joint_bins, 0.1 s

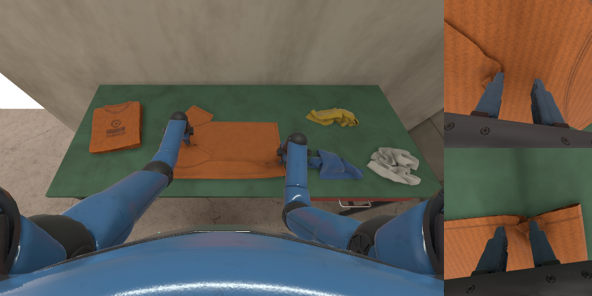R joints 13 11 78 2 -82 -104, 521 -314 854, 13 0 -99, -99 0 -13, 33. L joints -3 32 47 0 -69 -88, 647 192 859, 18 0 -98, 98 0 18, 40. Torso joints 800. Base. Head 0 60. Camera 96 0 1709, 50 0 -87, 0 -100 0

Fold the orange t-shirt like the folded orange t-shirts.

127 134 126 127 122 129 90 128 128 133 128 124 128 110 128 128 128 128 128 128
